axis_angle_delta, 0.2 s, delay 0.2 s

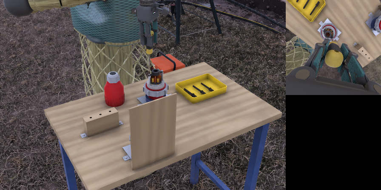R 613 -200 317, 3 1 -100, 39 -92 0, 31. Base. Camera 1723 -943 913, -71 45 -54, 55 84 -2

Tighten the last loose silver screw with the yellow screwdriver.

position: 0.0 -0.2 -0.4; rotation: 0.01 0.01 -1.00 48.3; gripper: 2.2
base: 0.0 0.0 0.0
